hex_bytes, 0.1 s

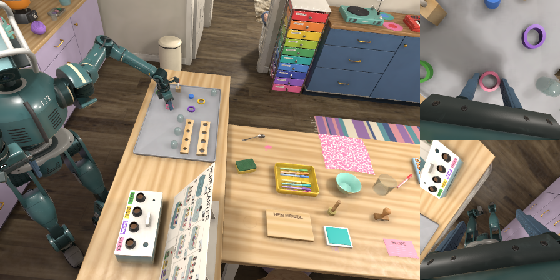R -491 706 460, 0 100 0, -67 0 -74, 110. L -154 1064 1264, 19 98 8, 44 -1 -90, 47. Base. Camera 1084, 5 72 69, 100 -7 0

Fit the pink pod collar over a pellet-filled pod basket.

8008008008008008000008008008008008008009FA800800800
